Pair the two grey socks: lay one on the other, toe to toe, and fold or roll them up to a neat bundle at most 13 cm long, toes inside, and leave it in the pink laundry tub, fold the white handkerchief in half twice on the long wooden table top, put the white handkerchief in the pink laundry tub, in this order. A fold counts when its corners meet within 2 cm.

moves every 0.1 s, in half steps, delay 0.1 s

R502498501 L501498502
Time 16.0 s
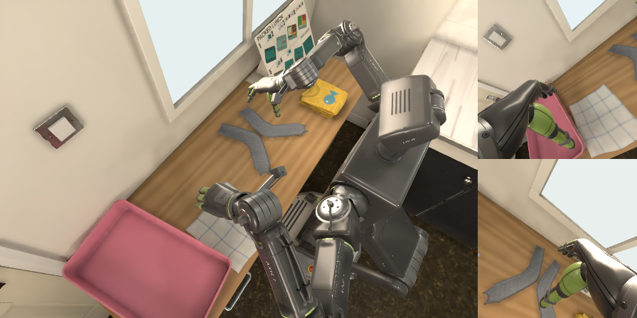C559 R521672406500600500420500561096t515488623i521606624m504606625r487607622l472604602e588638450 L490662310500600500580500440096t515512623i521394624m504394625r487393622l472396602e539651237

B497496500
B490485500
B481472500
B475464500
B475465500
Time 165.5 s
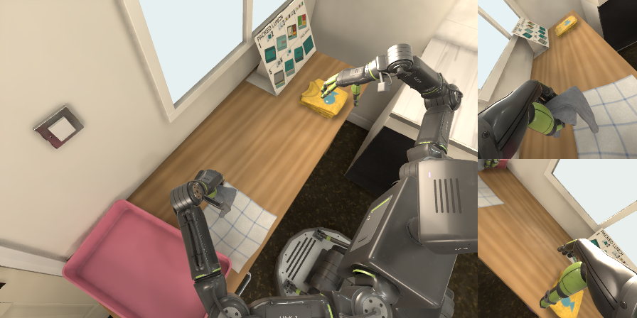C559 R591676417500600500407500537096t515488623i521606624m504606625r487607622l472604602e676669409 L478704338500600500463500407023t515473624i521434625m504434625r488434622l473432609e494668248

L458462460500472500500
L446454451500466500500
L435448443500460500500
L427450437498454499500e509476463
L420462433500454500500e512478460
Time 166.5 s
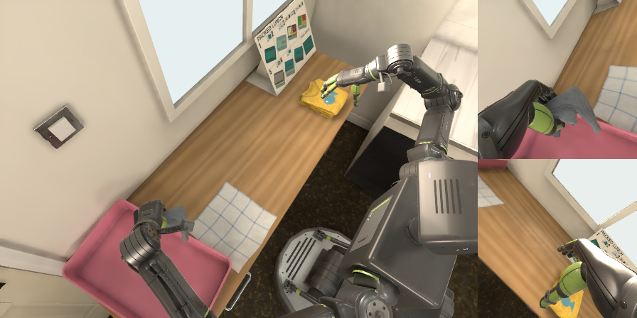C559 R591676417500600500407500537096t515488623i521606624m504606625r487607622l472604602e676669409 L440689306499600500535501406023t515472624i521434625m504434625r488434622l473432609e497661232

L412502432501458504500e503492497
L412502432500458506500
L414508433502458507500
L415520435502458509500t500499499
L426544441502458509500
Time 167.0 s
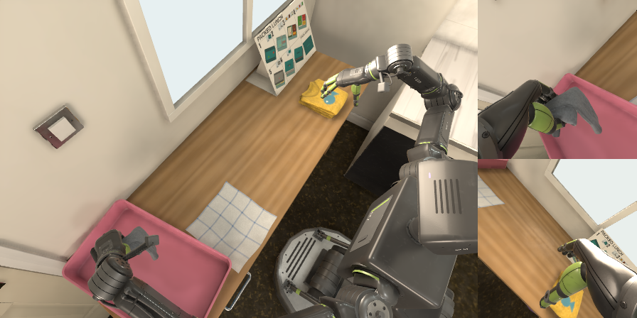C559 R591676417500600500407500537096t515488623i521606624m504606625r487607622l472604602e676669409 L415691287495600501569505428023t515472625i521434625m504434625r488434622l473432609e497661232

L440564449502460507500
L454576457503466503500
L467578469502472501500
L482572482500482500500e501522498
L493564494500492500500
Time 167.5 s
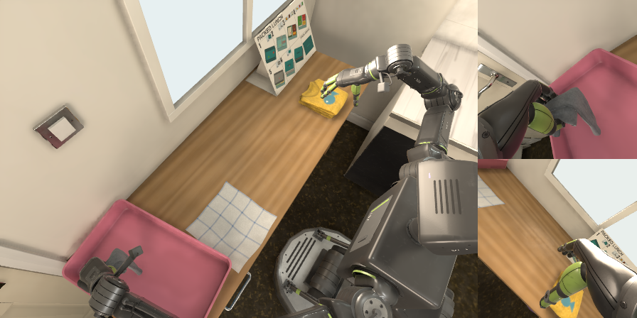C559 R591676417500600500407500537096t515488623i521606624m504606625r487607622l472604602e676669409 L402710275491600500588508453023t515472624i521434625m504434625r488434622l473432609e496668233

L498552499500496494500
L501540504499498489500
L511524518500500492500
L521514529499502496500
L525510535499500496500
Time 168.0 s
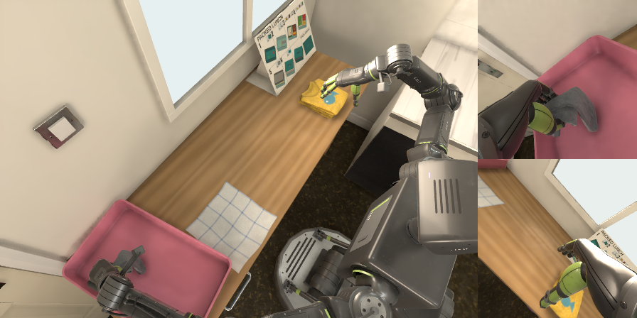C559 R590676417500600500407500537096t515488623i521606624m504606625r487607622l472604602e676669409 L403722277497600500589503455023t515472624i521434625m504434625r488434622l473432609e495673237

L529512538
L528518540499500498500
L529520538t500501500
L529524538501500498500e499496502
L526526533
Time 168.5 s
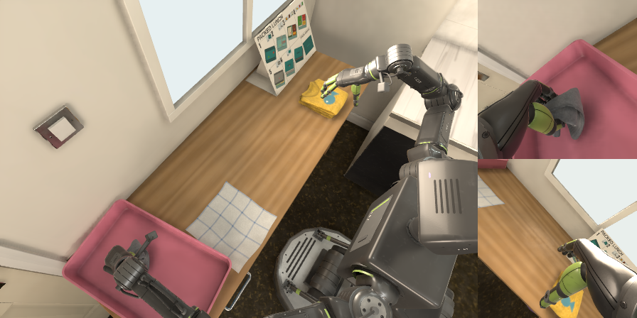C559 R591676417500600500407500537096t515488623i521606624m504606625r487607622l472604602e676669409 L410727288500600500589500455023t515472624i521434625m504434625r488434622l473432609e495674236

L523528530t500499500
L520534525t500499500
L514532517
L507528511
L503514503
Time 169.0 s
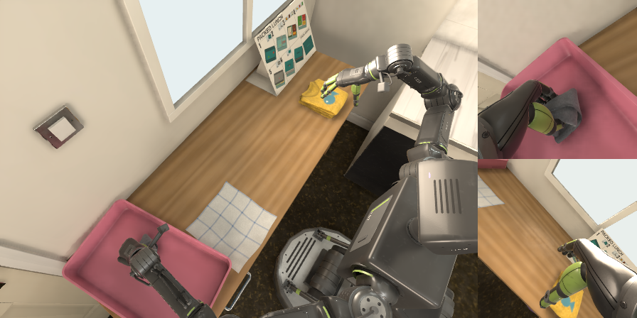C559 R591676417500600500407500537096t515488623i521606624m504606625r487607622l472604602e676669409 L414736295500600500589500455023t515472624i521434625m504434625r488434622l473432609e495675237

hold
hold
hold
Lt500506500i500494500m500494500r500494499l500494500
Lt500518500i500482500m500482500r500486500l500482500
Lt500518500i500482500m500482500l500482500
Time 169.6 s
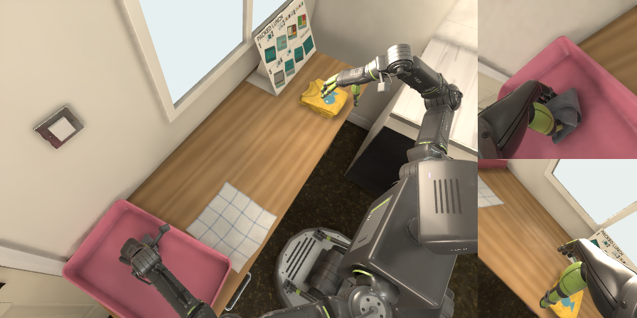C559 R591676417500600500407500537096t515488623i521606624m504606625r487607622l472604602e676669409 L414737295500600500589500455030t515476624i521431625m504430625r488431622l473428610e495676237

L502498499r500487500
Lr500492500
hold
Li500499500
hold
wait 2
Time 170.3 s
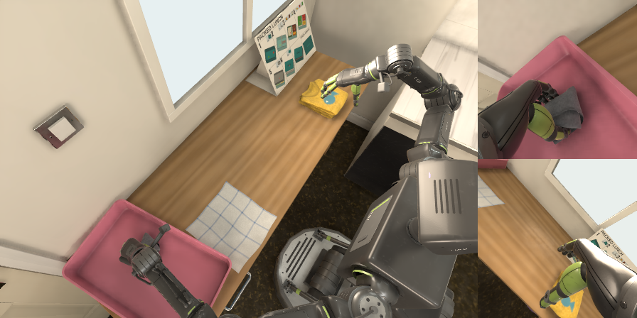C559 R591676417500600500407500537096t515488623i521606624m504606625r487607622l472604602e676669409 L415737295500600500589500455062t515492624i521415625m504415625r488414622l472412609e495676237

L501496498
L501492498
L502488499
L502474501
L500456500
L502434499
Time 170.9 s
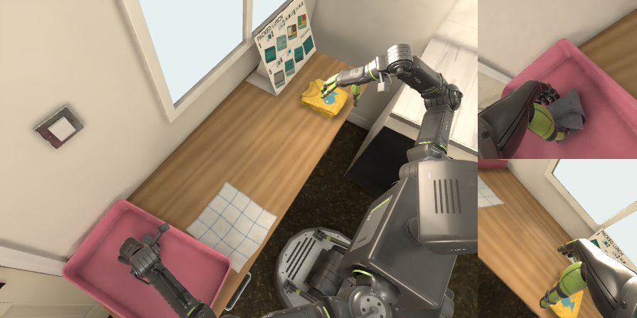C559 R591676417500600500407500537096t515488623i521606624m504606625r487607622l472604602e676669409 L414733295500600500589500455062t515492624i521415625m504415625r488414622l472412609e495675237

L504416499
L508398500
L521392500500502500500e508452488
L554408501500506500500
L587436503498508499500
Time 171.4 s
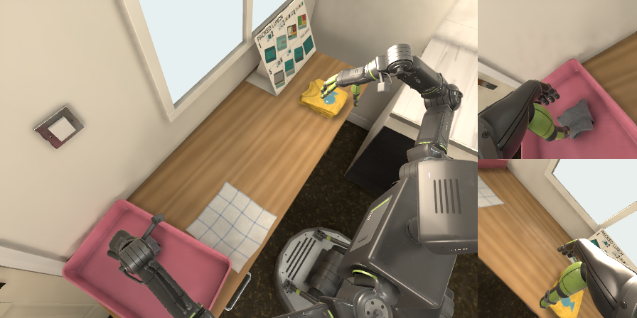C559 R591676417500600500407500537096t515488623i521606624m504606625r487607622l472604602e676669409 L418709295500600500589500454062t515492624i521414625m504415625r488414622l472412609e496666234

L606468500498508499500
L616492503500508500500
L620506504500510500500
L620508504500510500500
L615506505499508498500
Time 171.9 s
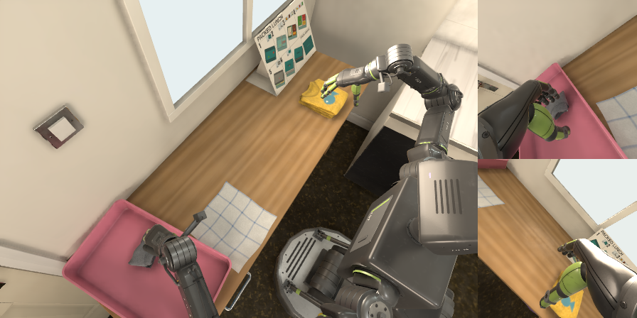C559 R591676417500600500407500537096t515488623i521606624m504606625r487607622l472604602e676669409 L448704297499600500585501447062t515492624i521414625m504415625r488414622l472412609e502663217

L608506503499508498500e517500470
L597506504501508498500
L584508504501508498500
L568516503499506498500
L549524502498504499500
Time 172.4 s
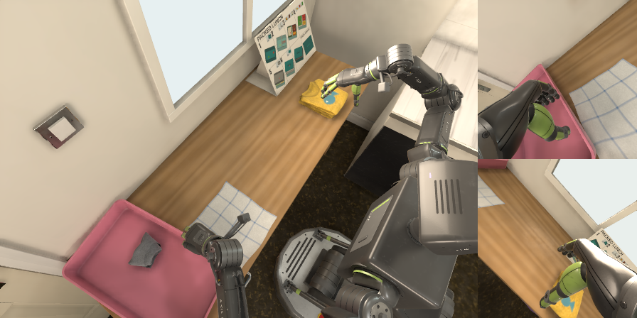C559 R591676417500600500407500537096t515488623i521606624m504606625r487607622l472604602e676669409 L474706299499600500581501441062t515492624i521414625m504415625r488414622l472412609e507665209

L527530502
L510530501
L502518499
hold
hold
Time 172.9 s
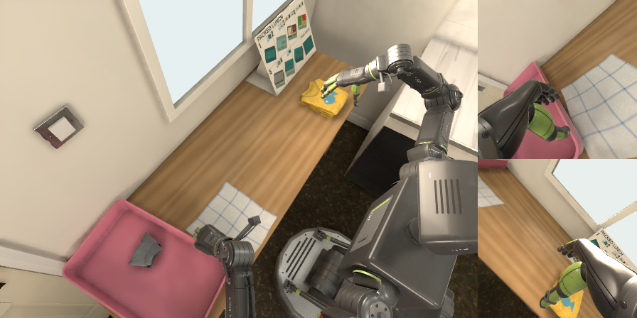C559 R591676417500600500407500537096t515488623i521606624m504606625r487607622l472604602e676669409 L479712299500600500580500440062t515492624i521414625m504415625r488414622l472412609e507667208

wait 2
R497500495498500501500
R491500489493500502500
R484502483487502502500
R478502475482502505500
R472502469477504506500
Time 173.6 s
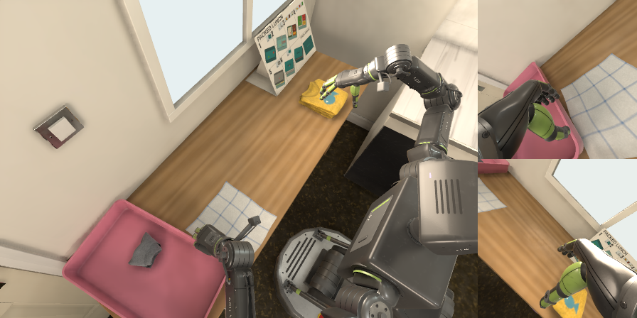C559 R589676414499600495407501538096t515488623i521606624m504606625r487607622l472604602e675669410 L480712299500600500580500440062t515492624i521414625m504415625r488414622l472412609e507667208

R468502461471504506500
R464502454465506506500
R460500446458508506500
R457498439451510504500
R457494435445512503500e479494508
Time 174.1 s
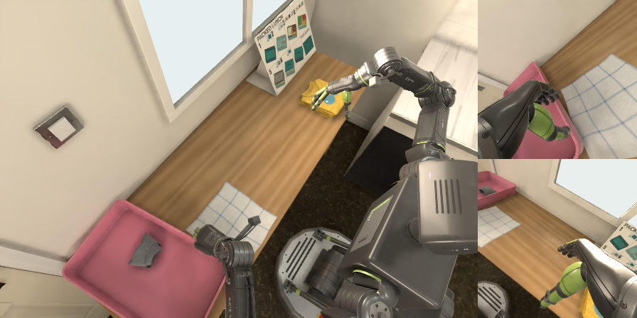C559 R579677402493594466409508541096t515488623i521606624m504606625r487607622l472604602e670669412 L480712299500600500580500440062t515492624i521414625m504415625r488414622l472412609e507667208

R454490430440514499500e474492509
R453486428435516495500e472496510
R455482428430518490500e470496510
R455474428423520484500
R451468431419522478500
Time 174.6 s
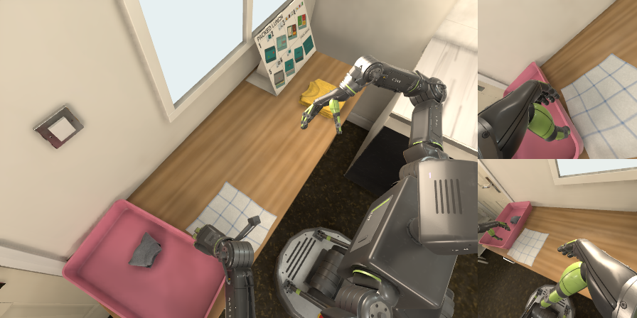C559 R566673381487560421416537541096t515488623i521606624m504606625r487607622l472604602e663667415 L479712299500600500580500440062t515492624i521414625m504415625r488414622l472412609e507667208

R449466439415524471500
R447462447411524463500
R443460454409524456500e460500509
R438460463407524449500e454496507
R433460472406526445500e457500506
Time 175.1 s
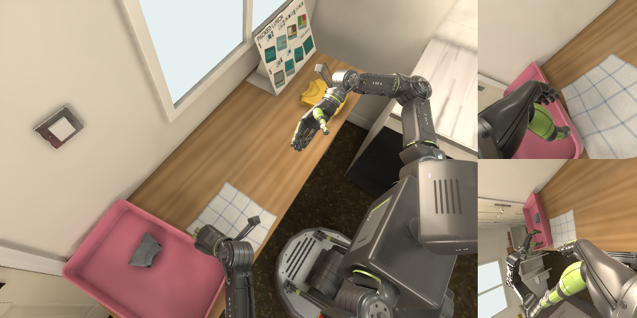C559 R551661364474489404443582507096t515488623i521606624m504606625r487607622l472604602e651668417 L479712299500600500580500440062t515492624i521414625m504415625r488414622l472412609e507667208

R429466479406526439500e453502505
R424472488405524434500e447500503
R420478495403522432500e449496502
R417488498404522430500
R417498498405524428500
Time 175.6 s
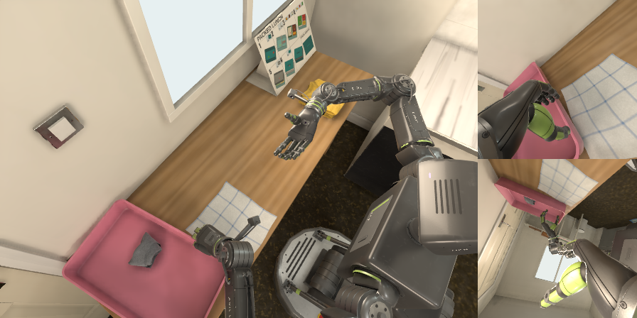C559 R528651361433447449488576437096t515488623i521606624m504606625r487607622l472604602e637667418 L479712299500600500580500440062t515492624i521414625m504415625r488414622l472412609e507667208

R420506497406524429500
R426516497408524429500
R431528494409526427500
R439538488411526428500
R448546485414528431500
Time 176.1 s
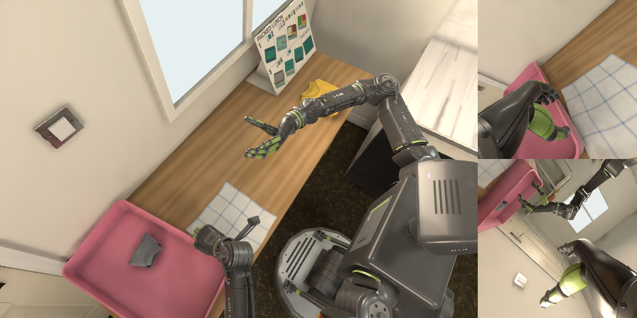C559 R505656362401488503497501400096t515488623i521606624m504606625r487607622l472604602e621664416 L479712299500600500580500440062t515492624i521414625m504415625r488414622l472412609e507667208

R460554482418532432500e446482480 L502498501
R471558477423536436500e452478480
R482558476428538439500e451476475
R491562474434542441500e454476474
R502558473439544444500e456476472
